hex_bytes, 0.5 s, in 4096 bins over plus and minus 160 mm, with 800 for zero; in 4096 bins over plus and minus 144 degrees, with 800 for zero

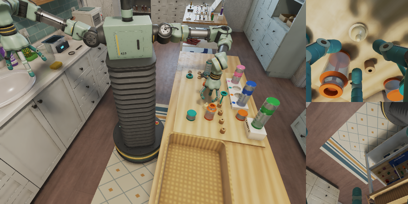R -580 387 664, 0 100 0, 99 0 12, 142, tips 0 -82 147, 71 41 147, -71 41 147. L 351 673 766, 0 100 0, 46 0 89, 52, tips 0 34 146, 29 -17 146, -29 -17 146. Base. Camera 780, 0 68 73, 100 0 0

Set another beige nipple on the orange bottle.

7FC8008018008008000008008008008008008008008008008098108A17FE800804A1F800800800800800800800800800800800800
